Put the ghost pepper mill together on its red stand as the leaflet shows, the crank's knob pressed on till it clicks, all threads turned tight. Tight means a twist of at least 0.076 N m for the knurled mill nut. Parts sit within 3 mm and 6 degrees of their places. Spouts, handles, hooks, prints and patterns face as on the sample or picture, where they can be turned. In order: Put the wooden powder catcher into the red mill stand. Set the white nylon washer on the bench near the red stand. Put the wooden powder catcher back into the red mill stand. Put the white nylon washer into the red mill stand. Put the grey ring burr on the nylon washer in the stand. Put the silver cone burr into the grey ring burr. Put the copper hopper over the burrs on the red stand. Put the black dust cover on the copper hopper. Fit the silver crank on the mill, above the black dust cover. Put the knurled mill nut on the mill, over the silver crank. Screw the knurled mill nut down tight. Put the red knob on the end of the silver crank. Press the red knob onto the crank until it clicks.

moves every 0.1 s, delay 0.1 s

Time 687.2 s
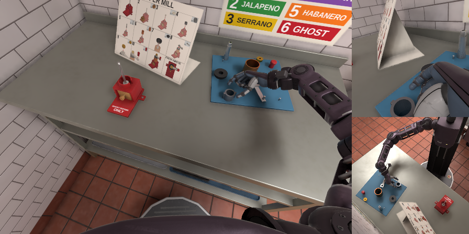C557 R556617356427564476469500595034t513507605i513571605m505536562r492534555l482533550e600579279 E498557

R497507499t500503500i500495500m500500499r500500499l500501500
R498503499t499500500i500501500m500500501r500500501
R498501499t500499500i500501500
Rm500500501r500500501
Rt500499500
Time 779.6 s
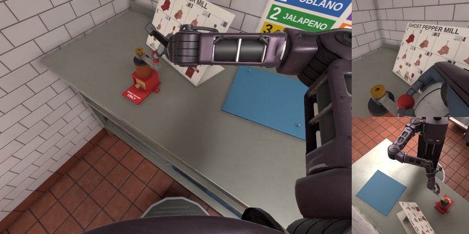C557 R486581361435571528536497593011t513523604i512556605m506538552r491535548l482534544e571548310 E498557

R499504499
R499504499t500514496r500501499l500501499
hold
hold
hold
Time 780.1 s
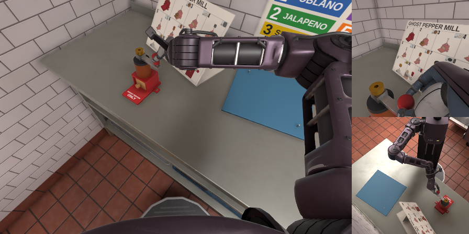C557 R486583361435571528536497593011t512523604i513556605m506538552r491536547l482535543e571549310 E498557

R500501500
R501504501
R502505502
R501504502
R500503501
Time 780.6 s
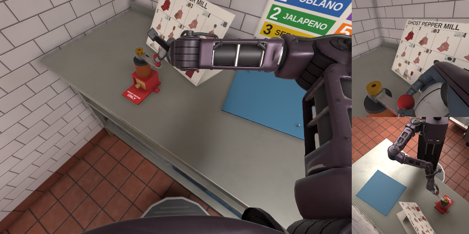C557 R487585362435571528536497593011t512523604i513556605m506538552r492536547l482535543e571550310 E498557

R499501499
hold
hold
hold
hold
R498500499
